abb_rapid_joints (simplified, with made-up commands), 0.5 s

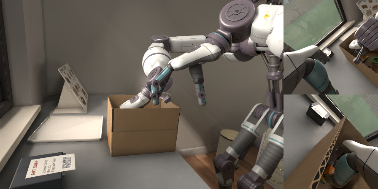R joints 109 21 -107 92 46 -76 82, 784 2 845, -5 -20 -98, 100 -6 -4, 29, tips 21 32 153, 29 81 155, 6 81 154. L joints 99 62 -72 119 61 -69 44, 699 224 1046, 1 -1 -100, -97 26 -1, 119, tips 21 14 152, 30 -130 154, 6 -130 155. Torso joints 467. Base. Camera 972 653 1177, -32 -91 -25, -95 32 7
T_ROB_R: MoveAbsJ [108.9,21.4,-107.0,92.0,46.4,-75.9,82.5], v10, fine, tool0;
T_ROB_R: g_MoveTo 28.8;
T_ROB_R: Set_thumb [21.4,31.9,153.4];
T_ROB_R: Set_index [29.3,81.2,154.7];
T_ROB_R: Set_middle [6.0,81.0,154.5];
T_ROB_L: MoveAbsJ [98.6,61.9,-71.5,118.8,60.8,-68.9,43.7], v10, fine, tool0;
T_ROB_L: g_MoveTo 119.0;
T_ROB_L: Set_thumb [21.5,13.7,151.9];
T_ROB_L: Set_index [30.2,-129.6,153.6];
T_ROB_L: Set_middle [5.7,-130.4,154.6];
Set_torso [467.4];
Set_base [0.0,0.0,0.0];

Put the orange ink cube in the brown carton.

T_ROB_R: MoveAbsJ [109.4,21.9,-106.3,92.8,46.9,-76.4,82.1], v30, fine, tool0;
T_ROB_R: g_MoveTo 38.4;
T_ROB_R: Set_thumb [21.4,25.9,153.2];
T_ROB_R: Set_index [29.3,87.9,154.7];
T_ROB_R: Set_middle [6.0,87.2,154.4];
T_ROB_L: MoveAbsJ [98.6,61.1,-71.5,118.2,61.7,-68.4,41.5], v20, fine, tool0;
T_ROB_L: Set_thumb [21.4,13.8,151.9];
T_ROB_L: Set_index [30.1,-129.6,153.8];
T_ROB_L: Set_middle [5.7,-130.9,154.7];
Set_base [-0.2,0.0,0.0];
